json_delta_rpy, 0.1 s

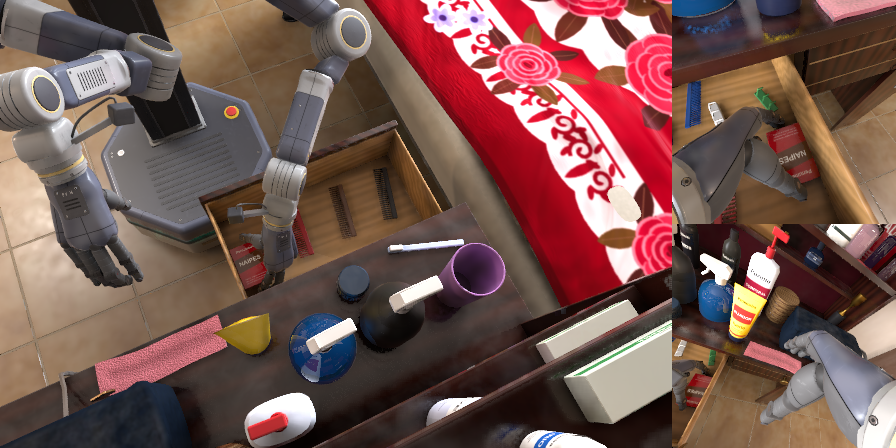R 519 -99 351, 8 13 -99, 98 -18 6, 96, tips 15 -12 123, 21 106 124, 4 106 125, -13 107 122, -28 104 102. L 535 59 34, -23 -46 -86, -96 0 26, 96, tips 15 13 123, 24 -106 124, 7 -108 125, -10 -41 62, -22 -39 56. Camera 842 53 1079, -28 18 -94, 42 90 5

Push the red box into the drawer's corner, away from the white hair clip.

{"left": {"position": {"x": 1.0, "y": 0.4, "z": 1.4}, "rotation": {"roll": -0.2, "pitch": 1.1, "yaw": 0.1}, "little": {"little_x": -0.4, "little_y": -0.1, "little_z": 2.0}}}
